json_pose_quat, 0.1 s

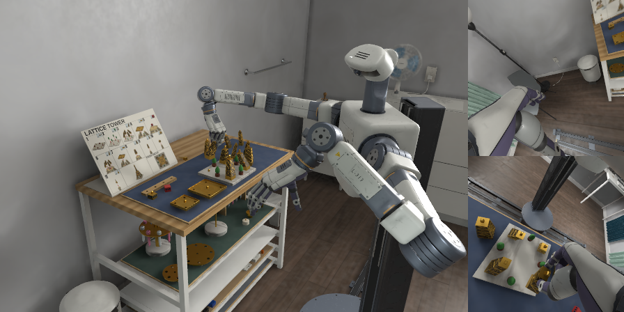R 586 -423 170, 20 -21 -96, -68 68 -29, 8, tips 15 31 124, 15 64 126, 7 45 62, -10 42 56, -22 42 51. L 406 363 299, 0 0 -100, -100 0 0, 96, tips 15 12 123, 21 -106 124, 4 -106 125, -13 -107 122, -28 -104 102. Base. Camera 530 1212 806, -2 -92 -40, -100 1 1
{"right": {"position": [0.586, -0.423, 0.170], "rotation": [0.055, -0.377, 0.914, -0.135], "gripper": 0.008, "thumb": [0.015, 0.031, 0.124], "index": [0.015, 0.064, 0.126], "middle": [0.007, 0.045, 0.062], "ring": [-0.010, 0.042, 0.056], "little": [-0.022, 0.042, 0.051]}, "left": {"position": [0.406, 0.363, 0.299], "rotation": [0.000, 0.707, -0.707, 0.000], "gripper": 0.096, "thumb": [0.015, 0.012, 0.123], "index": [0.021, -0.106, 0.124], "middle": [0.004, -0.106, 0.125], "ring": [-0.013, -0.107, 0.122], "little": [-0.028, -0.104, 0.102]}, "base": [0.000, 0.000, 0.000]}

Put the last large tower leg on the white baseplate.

{"right": {"position": [0.590, -0.420, 0.136], "rotation": [0.065, -0.444, 0.884, -0.131], "gripper": 0.000, "thumb": [0.016, 0.048, 0.119], "index": [0.017, 0.048, 0.121], "little": [-0.021, 0.042, 0.051]}}
